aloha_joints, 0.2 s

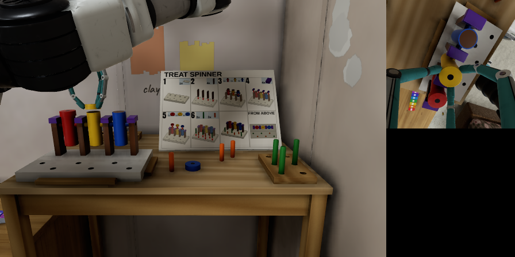R joints 122 38 -102 107 -63 93 67, 416 -82 175, -14 -2 -99, -99 0 14, 37, tips 0 -25 198, 21 13 199, -22 13 199. Torso joints 280. Camera -298 -439 287, 97 9 -24, 9 -100 -1
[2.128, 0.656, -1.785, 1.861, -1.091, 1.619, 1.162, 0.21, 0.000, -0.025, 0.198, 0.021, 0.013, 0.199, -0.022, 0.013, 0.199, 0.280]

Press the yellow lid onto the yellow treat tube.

[2.122, 0.657, -1.789, 1.863, -1.102, 1.614, 1.160, 0.13, 0.000, -0.006, 0.193, -0.004, -0.002, 0.189, 0.004, -0.003, 0.188, 0.280]
